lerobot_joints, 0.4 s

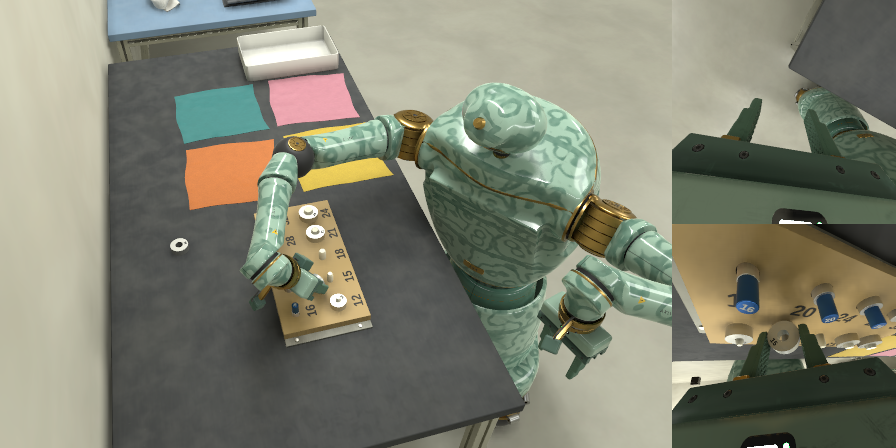R joints 123 27 -107 67 -107 144 -15, 555 -197 53, -60 5 -79, -4 -100 -3, 38. L joints 141 65 -92 118 164 -135 87, 460 300 153, -1 1 -100, -34 -94 0, 57. Torso joints 120. Base. Camera 1147 354 1078, -53 -44 -72, -64 77 0
{"right_j1.pos": 122.7, "right_j2.pos": 27.0, "right_j3.pos": -107.4, "right_j4.pos": 66.6, "right_j5.pos": -106.8, "right_j6.pos": 143.9, "right_j7.pos": -14.5, "right_grip.pos": 35, "left_j1.pos": 140.7, "left_j2.pos": 64.7, "left_j3.pos": -92.2, "left_j4.pos": 118.0, "left_j5.pos": 164.0, "left_j6.pos": -135.0, "left_j7.pos": 86.8, "left_grip.pos": 52, "t1.pos": 120.3, "forward.pos": 0.0, "left.pos": 0.0, "turn_left.pos": 0.0}

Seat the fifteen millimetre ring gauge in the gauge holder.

{"right_j1.pos": 123.3, "right_j2.pos": 33.5, "right_j3.pos": -101.4, "right_j4.pos": 77.6, "right_j5.pos": -104.3, "right_j6.pos": 131.4, "right_j7.pos": -8.8, "right_grip.pos": 25, "left_j1.pos": 141.1, "left_j2.pos": 64.6, "left_j3.pos": -92.2, "left_j4.pos": 118.0, "left_j5.pos": 164.3, "left_j6.pos": -135.2, "left_j7.pos": 86.9, "left_grip.pos": 52, "t1.pos": 119.2, "forward.pos": 0.1, "left.pos": 0.1, "turn_left.pos": 0.0}
